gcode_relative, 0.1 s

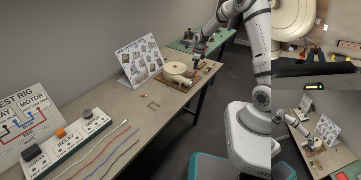R 344 -461 82, 1 0 -100, -19 -98 0, 13. Base. Camera 395 580 701, 31 -70 -64, -94 -33 -8

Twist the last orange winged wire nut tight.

G91 G1 X0.0 Y0.0 Z0.0 A-0.1 B0.0 C-11.0 S29.1
